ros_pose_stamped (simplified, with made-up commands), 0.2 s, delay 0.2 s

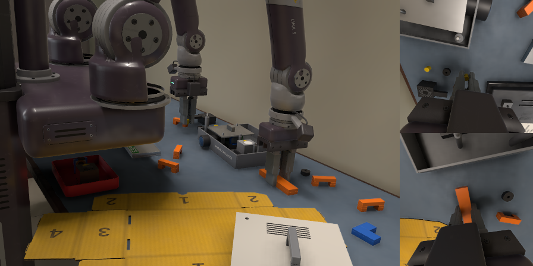R 385 -211 13, 1 0 -100, 99 -10 1, 23. L 364 166 42, 1 0 -100, -100 10 -1, 12. Base. Camera -164 -791 360, 49 82 -31, 87 -50 6
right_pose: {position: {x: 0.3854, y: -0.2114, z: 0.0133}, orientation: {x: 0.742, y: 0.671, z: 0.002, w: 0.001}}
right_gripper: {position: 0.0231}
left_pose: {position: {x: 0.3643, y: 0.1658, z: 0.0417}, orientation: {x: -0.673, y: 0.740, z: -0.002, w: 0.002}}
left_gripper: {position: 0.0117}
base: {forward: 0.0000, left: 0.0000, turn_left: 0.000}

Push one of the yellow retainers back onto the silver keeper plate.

right_pose: {position: {x: 0.3853, y: -0.2115, z: 0.0135}, orientation: {x: 0.742, y: 0.671, z: 0.003, w: 0.002}}
right_gripper: {position: 0.0001}
left_pose: {position: {x: 0.3680, y: 0.1156, z: 0.1063}, orientation: {x: -0.672, y: 0.740, z: 0.000, w: 0.000}}
left_gripper: {position: 0.0000}
base: {forward: -0.0002, left: 0.0001, turn_left: 0.000}
